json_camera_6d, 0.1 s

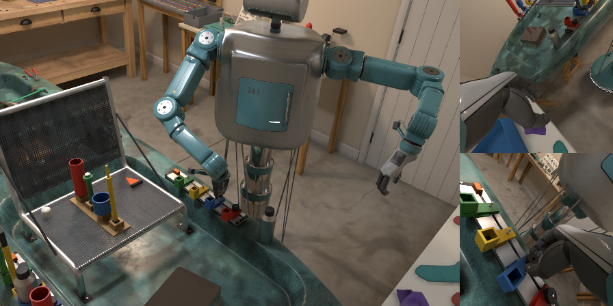R -39 149 1617, -8 83 55, 39 -49 78, 22, tips 16 27 124, 23 63 125, 6 63 125. L 513 102 1382, 19 70 69, 77 -54 34, 40, tips 15 -19 124, 24 -74 125, 6 -74 126. Base. Camera 1066, 6 -83 -55
{"right": {"position": [-0.039, 0.149, 1.617], "rotation": [-0.919, -0.274, 0.283, 0.387, -0.488, 0.782], "gripper": 0.022, "thumb": [0.016, 0.027, 0.124], "index": [0.023, 0.063, 0.125], "middle": [0.006, 0.063, 0.125]}, "left": {"position": [0.513, 0.102, 1.382], "rotation": [-0.609, -0.473, 0.637, 0.772, -0.540, 0.336], "gripper": 0.040, "thumb": [0.015, -0.019, 0.124], "index": [0.024, -0.074, 0.125], "middle": [0.006, -0.074, 0.126]}, "base": [0.000, 0.000, 0.000]}

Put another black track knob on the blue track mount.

{"right": {"position": [-0.039, 0.152, 1.619], "rotation": [-0.919, -0.274, 0.283, 0.387, -0.488, 0.782], "gripper": 0.006, "thumb": [0.016, 0.034, 0.122], "index": [0.022, 0.060, 0.124], "middle": [0.006, 0.060, 0.124]}, "left": {"position": [0.513, 0.102, 1.382], "rotation": [-0.609, -0.473, 0.637, 0.772, -0.540, 0.336], "gripper": 0.040, "thumb": [0.016, -0.020, 0.124], "index": [0.024, -0.074, 0.125], "middle": [0.006, -0.073, 0.125]}, "base": [0.000, 0.000, 0.000]}
